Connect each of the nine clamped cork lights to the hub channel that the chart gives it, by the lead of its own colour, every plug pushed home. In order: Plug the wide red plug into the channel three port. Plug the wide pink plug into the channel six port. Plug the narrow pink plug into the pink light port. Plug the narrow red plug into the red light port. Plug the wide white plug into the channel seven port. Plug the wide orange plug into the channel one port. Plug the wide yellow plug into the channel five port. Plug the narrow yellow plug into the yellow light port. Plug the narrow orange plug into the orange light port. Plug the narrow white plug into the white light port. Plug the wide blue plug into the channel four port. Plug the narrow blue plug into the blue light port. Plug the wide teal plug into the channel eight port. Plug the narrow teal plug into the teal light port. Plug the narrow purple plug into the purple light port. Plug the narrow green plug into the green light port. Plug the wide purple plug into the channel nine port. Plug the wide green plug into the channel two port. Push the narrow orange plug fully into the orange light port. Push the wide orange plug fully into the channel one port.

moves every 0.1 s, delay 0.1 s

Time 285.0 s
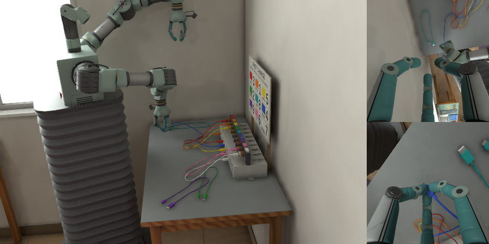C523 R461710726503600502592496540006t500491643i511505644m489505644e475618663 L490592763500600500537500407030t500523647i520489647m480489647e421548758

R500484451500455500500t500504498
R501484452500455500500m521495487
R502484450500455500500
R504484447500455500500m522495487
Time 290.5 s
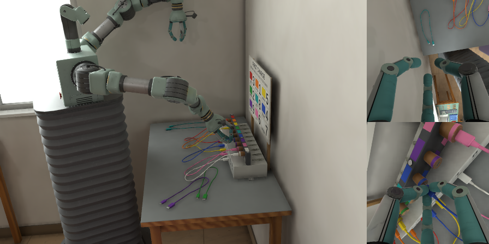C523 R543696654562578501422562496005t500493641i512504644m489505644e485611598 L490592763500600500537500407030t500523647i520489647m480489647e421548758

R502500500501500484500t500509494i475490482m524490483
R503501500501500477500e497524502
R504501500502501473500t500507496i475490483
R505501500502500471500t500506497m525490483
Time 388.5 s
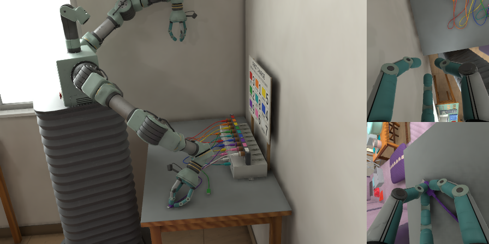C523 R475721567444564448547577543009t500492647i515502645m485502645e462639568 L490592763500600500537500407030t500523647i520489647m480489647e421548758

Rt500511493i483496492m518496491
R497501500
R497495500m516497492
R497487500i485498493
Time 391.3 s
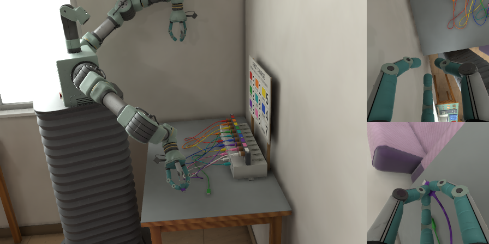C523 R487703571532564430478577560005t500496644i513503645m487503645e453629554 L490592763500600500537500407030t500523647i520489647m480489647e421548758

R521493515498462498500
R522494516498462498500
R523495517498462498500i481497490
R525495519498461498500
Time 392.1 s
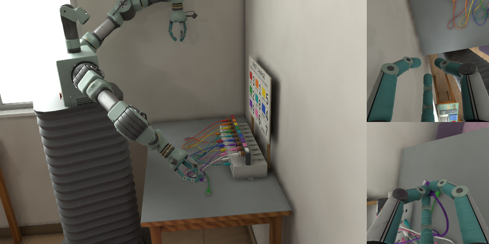C523 R505701583576560474444580523005t500496644i513504645m487503645e446621545 L490592763500600500537500407030t500523647i520489647m480489647e421549758

R533502529498465498500
R537506535499472498500m520497489e513502510
R540510541499480498500
R540517545500488498500
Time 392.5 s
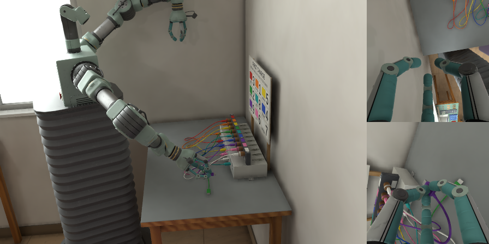C523 R517703594582558499442582502005t500496644i513504645m487503645e448621547 L490592763500600500537500407030t500523647i520489647m480489647e421548758

R537521546
R529522544i480497490
R521520542
R513516537t500501499
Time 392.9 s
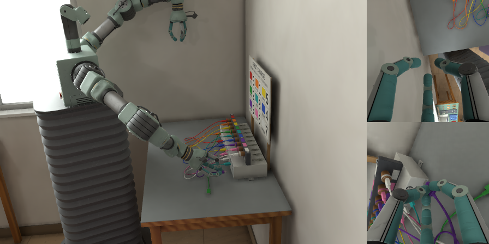C523 R527710608582557504443582499004t500497644i513503645m487503645e457629557 L490592763500600500537500407030t500523647i520489647m480489647e421548758

R507511532
R504506525i480497489
R502503519t500508496i484495492m516495492
R501501512
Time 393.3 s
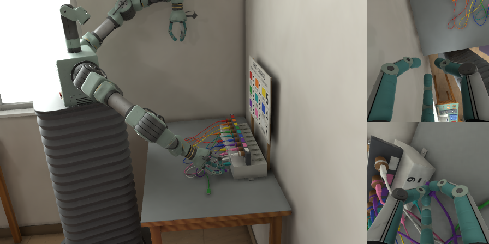C523 R530713616582557504443582499004t500497644i513503645m487503645e461634564 L490592763500600500537500407030t500523647i520489647m480489647e421548758

Rt500507496
hold
Rt500505497m517494491
hold
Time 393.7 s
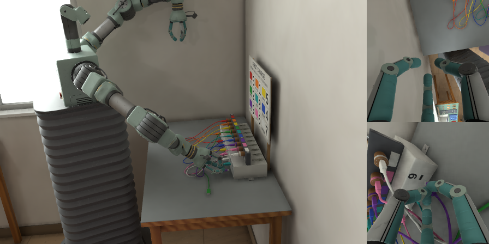C523 R530714618582557503443582499000t500500642i511499643m488505646e461635565 L490592763500600500537500407030t500523647i520489647m480489647e421548758

hold
R496503500499500501500
R494507499498500503500t500501500i490502497m511495494
R492510498498500504500
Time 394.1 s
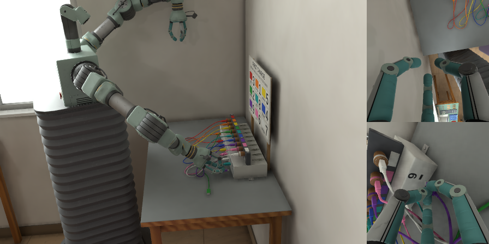C523 R530715618581558503442582499000t500501642i512499644m489505646e461635565 L490592763500600500537500407030t500523647i520489647m480489647e421548758

R491511497499500505500
R491509497499500505500t500499501i491502498m509496496
R492507497500500505500t500498501i493503498m507497497
R494504498t500493502i498503499m503500498
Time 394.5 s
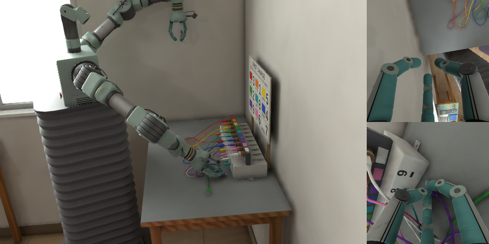C523 R527718617578562502438578498000t500500643i512500645m489504646e461636565 L490592763500600500537500407030t500523647i520489647m480489647e421548758

R496501499500500502500t500485503i505506501m496504500
Rt500478503i509509502m491508501
Ri509509502m490508502
Rt500489501i506509501m491507501
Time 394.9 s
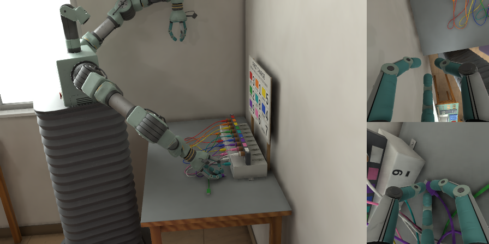C523 R526719616577564503436577498024t500480646i519508646m483510646e461635565 L490592763500600500537500407030t500523647i520489647m480489647e421548758

Ri502505500m494505500
Rm495505500
Rm496504501
hold
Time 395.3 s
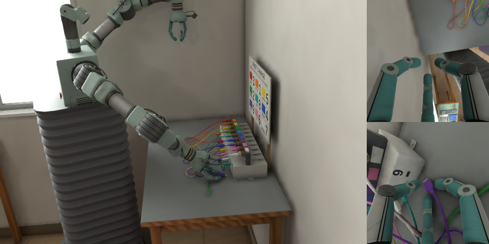C523 R526719616577564502436577498032t500476647i521511646m478512646e461635565 L490592763500600500537500407030t500523647i520489647m480489647e421548758

Ri500502501
hold
Rm498503502
hold
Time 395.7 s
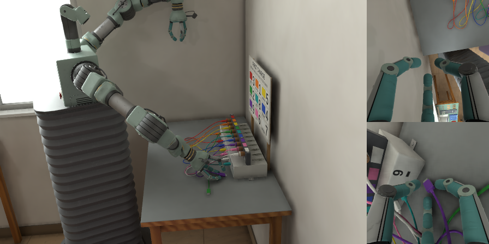C523 R526719616577564502436577498032t500476647i520511647m478512646e461635565 L490592763500600500537500407030t500523647i520489647m480489647e421548758

hold
R501499499504499507500
R503498497509497514500m499503502
R505497495513497519500
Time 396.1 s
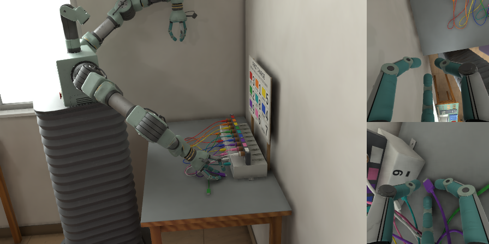C523 R527719616574568505432574500032t500476647i520511647m478512647e461633564 L490592763500600500537500407030t500523647i520489647m480489647e421548758

R506497495515496521500i501503501m499503501
R506496495515496522500i502504501e511467498
R506496495515496522500m500502500e515466504
R506495497511498516500i503506502m501498499e513475506
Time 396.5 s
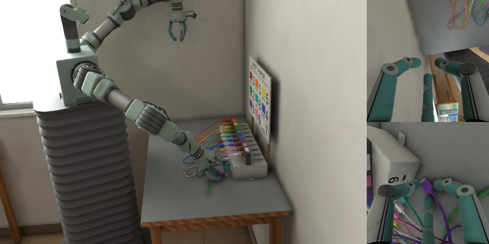C523 R528719615556581520417555506032t500476647i518509646m477515648e464623562 L490592763500600500537500407030t500523647i520489647m480489647e421548758

R504496498507499509500i504506502m502497499e508486505
Ri505505502e505494504
Ri505504502
Ri505503502
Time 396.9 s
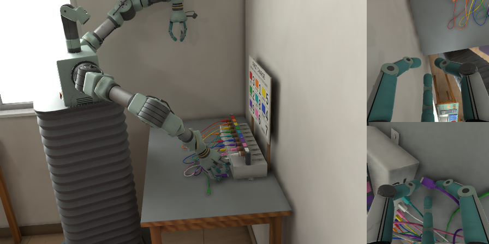C523 R529718615549584525413548509032t500476647i519513646m479512647e465620563 L490592763500600500537500407030t500523647i520489647m480489647e421548758

Ri505503502
R499499499500500499500t500497500i508504502m498501500
R497499495499497497500i509504502
R496499489498493495500t500497500i510504502m497501500
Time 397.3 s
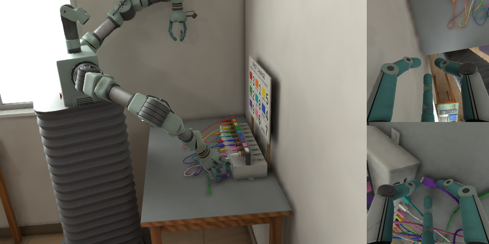C523 R529718614549583525413549508035t500474647i520513647m478513647e465620562 L490592763500600500537500407030t500523647i520489647m480489647e421549758

R493498483496488491500i510504501
R490497479494483487500t500501500i507504502m501499500
R487492477492477483500
R485486478491473480500t500503500i500500501m503499500
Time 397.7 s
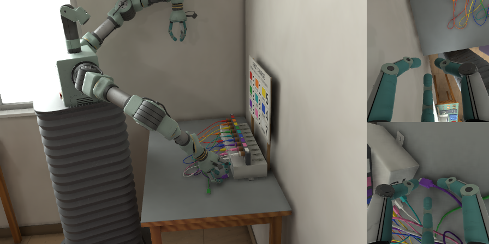C523 R527717609554579529419558492038t500474647i526514647m478513647e459621556 L490592763500600500537500407030t500523647i520489647m480489647e421549758

R486482481491471478500t500504499i495497498m505497498
R487481486492473479500t500508497i487493495m510494496
R491486490494480485500t500501500i496498499m500500499
R494491495t500498501m497502501
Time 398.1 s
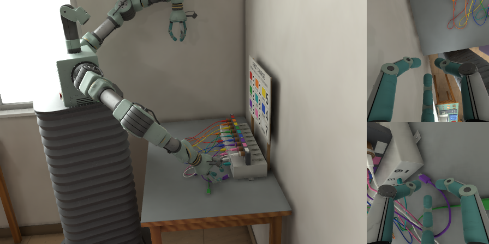C523 R523712603560569540441572464025t500479646i519511645m483510645e449621548 L490592763500600500537500407030t500523647i520489647m480489647e421549758

hold
hold
hold
hold
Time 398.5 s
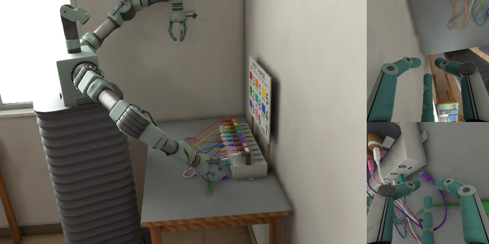C523 R523712603560568541443573462032t500476647i521512646m479512646e448621547 L490592763500600500537500407030t500523647i520489647m480489647e421549758

R511504509502494497500t500501500m501500500
R521510517503489495500i499499500
R526515520503489495500
R522515518
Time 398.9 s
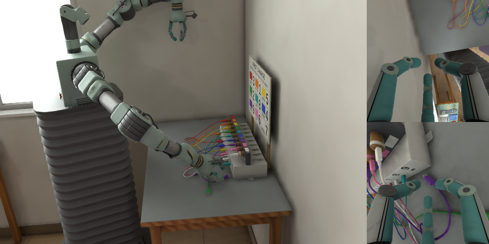C523 R528714607559565547449576459031t500477647i520512646m480512646e450628550 L490592763500600500537500407030t500523647i520489647m480489647e421549758

R514511514
R506505512
R498501511
R493499511500500500500
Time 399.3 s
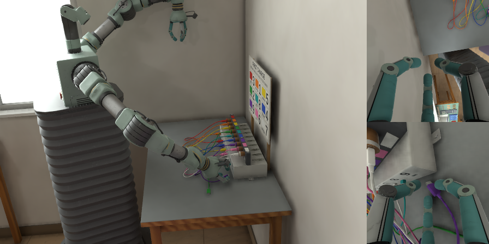C523 R532717611559564549451577459030t500477647i520511646m480512646e452632554 L490592763500600500537500407030t500523647i520489647m480489647e421549758

R490499512
R490499511
R492499509
R494499506i500501500
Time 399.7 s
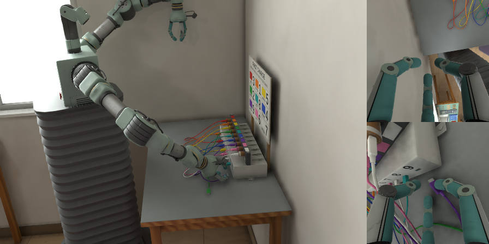C523 R529717615559564549451577459030t500477647i520511646m480512646e452632554 L490592763500600500537500407030t500523647i520489647m480489647e421549758

R498498500
R500497496
R502497492
R503499491
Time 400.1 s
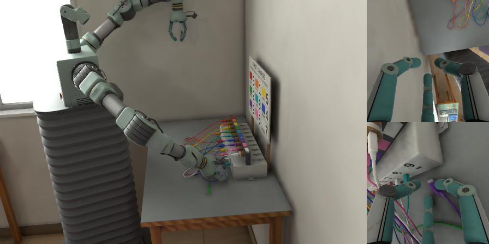C523 R529717614559564549451577459030t500477647i520512646m480512646e452632554 L490592763500600500537500407030t500523647i520489647m480489647e421549758

R503502492
R502505495
R500505498
hold
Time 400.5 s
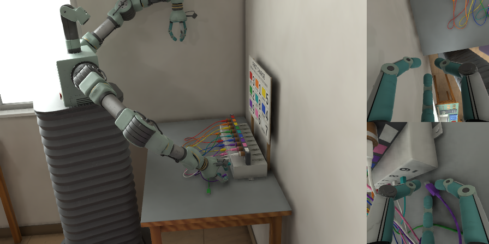C523 R530719612559564549451577459030t500477647i520512646m480512646e451633554 L490592763500600500537500407030t500523647i520489647m480489647e421549758

hold
hold
hold
R499500500500498500500
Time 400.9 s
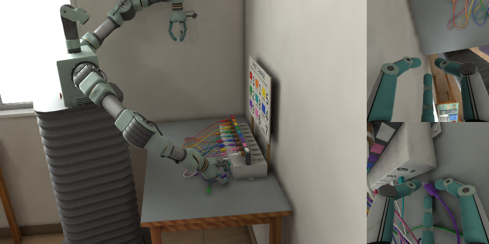C523 R530719612559564549451577459030t500477647i520512646m480512646e451634554 L490592763500600500537500407030t500523647i520489647m480489647e421549758

R498502499500497500500t500504500i497498500m503498500
Rt500505500i496498500m504498500
Rt500505500
Rt500505500i496499501m504499501
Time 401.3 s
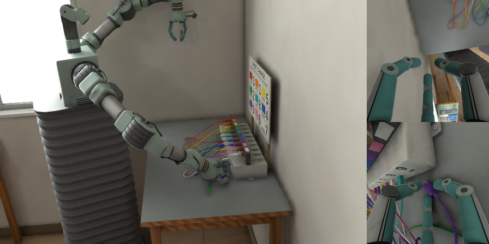C523 R530720611557564551452577457022t500481647i517509646m483509646e451635554 L490592763500600500537500407030t500523647i520489647m480489647e421549758

R499500501t500505500i496499501m504499501
Rt500505500i496499500m504499500
Rt500505500i495498500m505498500
Rt500505500i495498500m505498500
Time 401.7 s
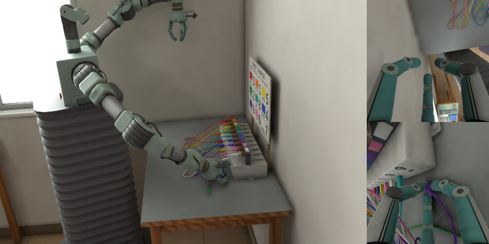C523 R530720612557564551452577457012t500487647i513506647m487506647e451635554 L490592763500600500537500407030t500523647i520489647m480489647e421549758

Rt500501500i495498500m505498500
Ri499501500m505498500
Rt500504498i495498498m504498498
Rt500508496i491496495m508496495
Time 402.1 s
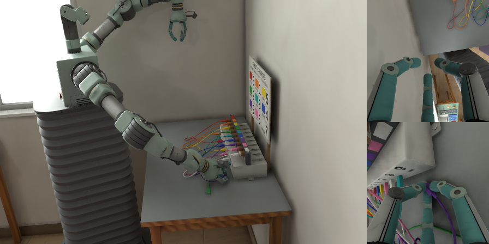C523 R530720612557564551452577457009t500488647i512506647m490505648e451635554 L490592763500600500537500407030t500523647i520489647m480489647e421549758

Rt500510496i489495494m509495494
Rt500507497i491496495m508496495
hold
R498497500i491495495
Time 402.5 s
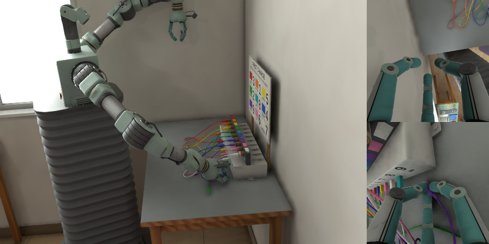C523 R530720612557564551452577457006t500490647i511505647m490505647e451635554 L490592763500600500537500407030t500523647i520489647m480489647e421549758

R498494499500501500500t500507496i490494494m509496494
R495492494500506500500m510496494
R492491488500514500500
R488492480500522500500t500504498i489497494
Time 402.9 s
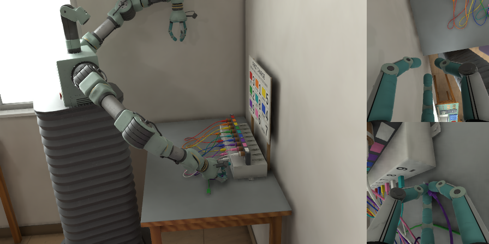C523 R529718610560564548450577460003t500493645i511503646m491504646e450633553 L490592763500600500537500407030t500523647i520489647m480489647e421549758

R485493475500528500500t500503499
R483497471500531500500i488498495m510497495
R483500471500532500500
R485503474499529500500m511497495
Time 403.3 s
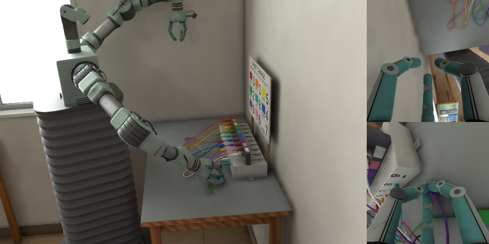C523 R525717601572564527440577478003t500493645i511504646m491504646e447631549 L490592763500600500537500407030t500523647i520489647m480489647e421549758

R488505479499524500500i487497493m512496494
R491505486499517500500t500504498
R495504492500511499500t500503499i490498495m509497495
R497502496t500501500i497499499m503499499
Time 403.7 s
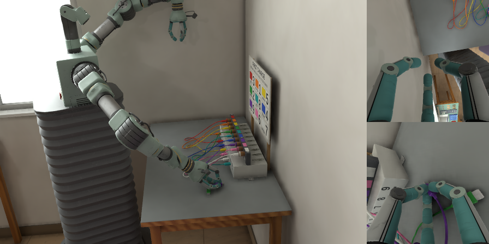C523 R523719595576564511436577491003t500493645i510504646m490504646e445633549 L490592763500600500537500407030t500523647i520489647m480489647e421549758

Rt500499500i501501500m499501500
Rt500498500i502501500m498501500
Rt500496500i503502500m497502500
R499500500t500495500i504502500m497503500
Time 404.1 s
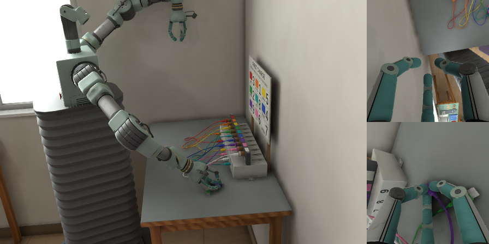C523 R522720595576564509437577493008t500491645i513505646m488505646e445633549 L490592763500600500537500407030t500523647i520489647m480489647e421549758

Rt500485501i509506500m490507500
Rt500484501i507506500m492506500
Rt500489501
Rt500497501i504505501m494505502
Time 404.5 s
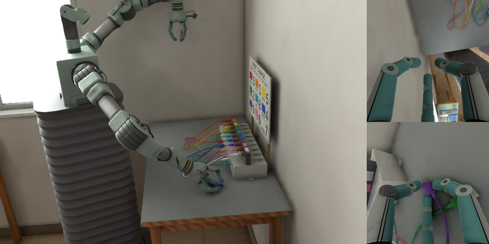C523 R523720595577564509437577493028t500475646i519508646m482509645e445633549 L490592763500600500537500407030t500523647i520489647m480489647e421549758

R498499501500500501500i503505501m495505501
R499495502499500506500t500501500i503506501m495506502
R499491503498500512500
R500487503497500519500i503506502m496506502
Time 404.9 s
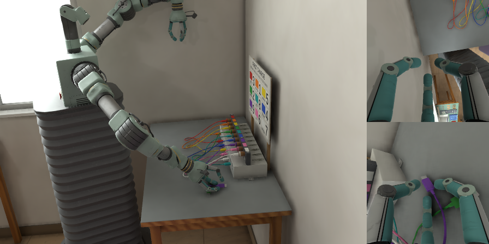C523 R522719595573567508433574492033t500476647i521512646m478512646e446632549 L490592763500600500537500407030t500523647i520489647m480489647e421549758

R500485504497500524500i502504501
R500484504497500527500t500501500i500499500m501500500
R500485505497499530500t500502499i496496498m504496498
R500486504496499531500t500501500i499497499m501497499
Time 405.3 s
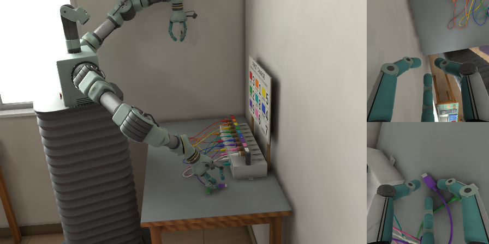C523 R523716595553585505416553490035t500477646i522514647m477514647e452624551 L490592763500600500537500407030t500523647i520489647m480489647e421549758

R500487505497499532500t500501500i498498499m503497499e530485523
R500488506497500533500t500504499i495496498m506496498
R500491506497500533500t500508497i490494496m510494496
R500493507497500532500t500499500i501500500m500500501
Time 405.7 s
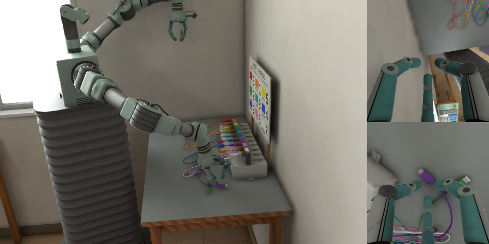C523 R523713596522598502403522489023t500481645i517509644m483510645e461620558 L490592763500600500537500407030t500523647i520489647m480489647e421548758

R499496507497499526500i503502502
R498496506498500518500
R498497504499500510500t500498501
Rt500499501
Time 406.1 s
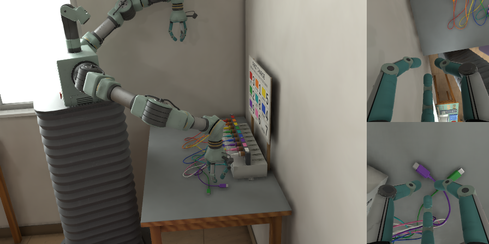C523 R522712598498600499401498488029t500477646i519511646m480511647e468621566 L490592763500600500537500407030t500523647i520489647m480489647e421548758

hold
R498498501
hold
hold
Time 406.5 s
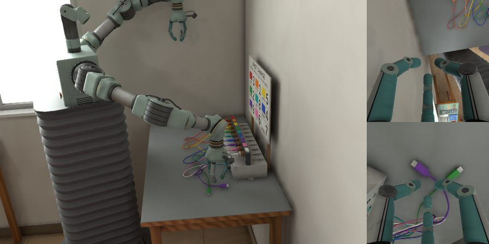C523 R522712598496600499401496488030t500477647i519511646m480511647e468621567 L490592763500600500537500407030t500523647i520489647m480489647e421548758

hold
hold
hold
hold
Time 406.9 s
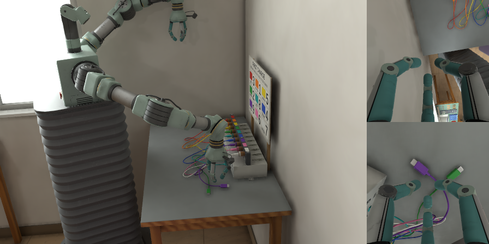C523 R522712598497600499401496488030t500477647i519511646m480511647e468621567 L490592763500600500537500407030t500523647i520489647m480489647e421548758

hold
hold
hold
hold
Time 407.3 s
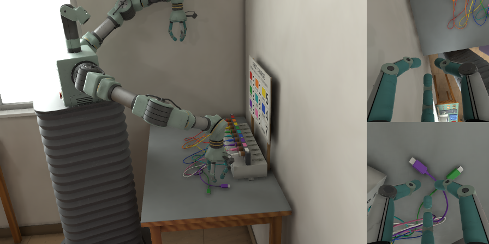C523 R522712598497600499401496488030t500477647i519511646m480511647e468621567 L490592763500600500537500407030t500523647i520489647m480489647e421548758

hold
hold
hold
hold
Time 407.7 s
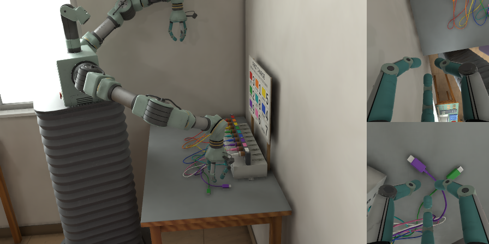C523 R522712598497600499401496488030t500477647i519511646m480511647e468621567 L490592763500600500537500407030t500523647i520489647m480489647e421548758

hold
hold
hold
hold
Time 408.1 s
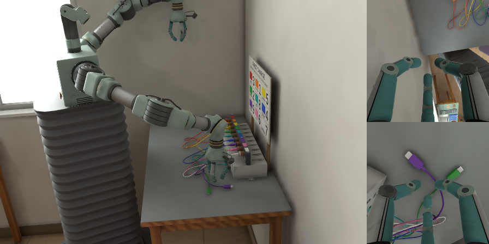C523 R522712598497600499401496488030t500477647i519511646m480511647e468621567 L490592763500600500537500407030t500523647i520489647m480489647e421548758

hold
hold
hold
hold
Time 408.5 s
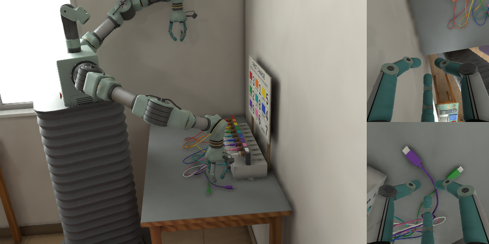C523 R522712598497600499401496488030t500477647i519511646m480511647e468621567 L490592763500600500537500407030t500523647i520489647m480489647e421548758

hold
hold
hold
hold
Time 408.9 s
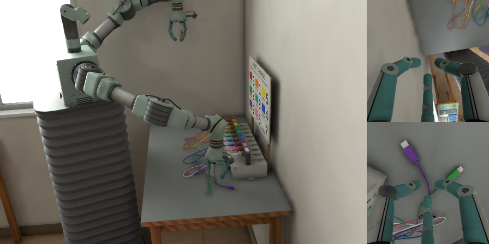C523 R522712598497600499401496488030t500477647i519511646m480511647e468621567 L490592763500600500537500407030t500523647i520489647m480489647e421548758

hold
hold
hold
hold
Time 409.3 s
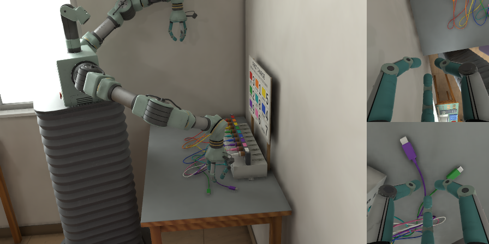C523 R522712598497600499401496488030t500477647i519511646m480511647e468621567 L490592763500600500537500407030t500523647i520489647m480489647e421548758

hold
R499499501500504494500
R500500501501508489500
R500500501501513482500
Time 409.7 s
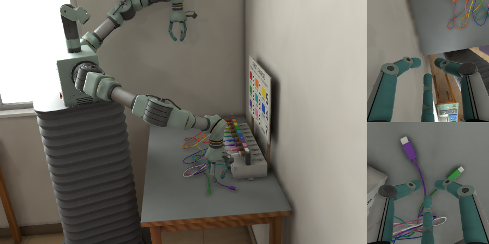C523 R522713598501600499400501492030t500477647i519511646m480511647e467621566 L490592763500600500537500407030t500523647i520489647m480489647e421548758

R501499501501516477500
R501498502500518475500
R500498503499518475500
R501498504498517477500
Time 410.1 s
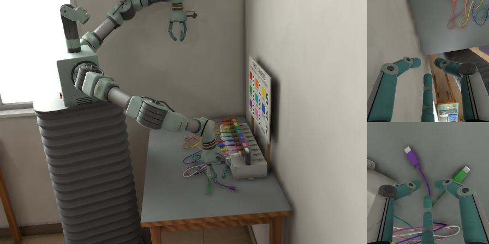C523 R524713598528596495405528511030t500477647i519511646m480511647e462621560 L490592763500600500537500407030t500523647i520489647m480489647e421548758

R501499503497516478500
R502499504496516478500
R502499503495516478500
R502499504494517477500
